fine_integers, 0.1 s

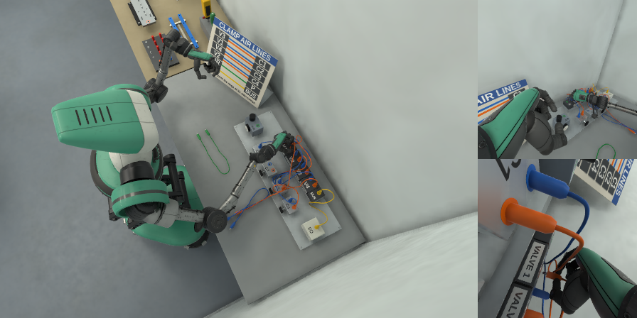R 732 -47 102, 89 -28 -35, 33 94 9, 2, tips 17 34 107, 19 56 108, 7 46 63, -10 43 55, -22 42 51. L 411 257 324, 8 -70 -71, -98 9 -20, 12, tips 17 -28 106, 17 -67 108, 7 -44 74, -10 -40 66, -21 -39 59. Base. Camera 315 -551 1425, 10 35 -93, 96 -26 0
73240,-4707,10190,3848,18926,-1344,151,1688,3411,10658,1938,5565,10840,677,4558,6275,-989,4296,5545,-2192,4199,5051,41059,25677,32407,16542,-19618,8913,1233,1707,-2787,10613,1723,-6668,10792,655,-4371,7395,-984,-4030,6576,-2134,-3906,5937,0,0,0

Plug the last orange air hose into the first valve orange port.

73287,-4605,9847,3850,18925,-1342,0,1831,4343,10244,2053,4667,10328,679,4526,6205,-998,4309,5509,-2132,4116,5137,41052,25686,32406,16541,-19616,8918,1227,1705,-2782,10613,1676,-6648,10785,654,-4376,7410,-991,-4038,6534,-2080,-3957,5950,-5,11,5
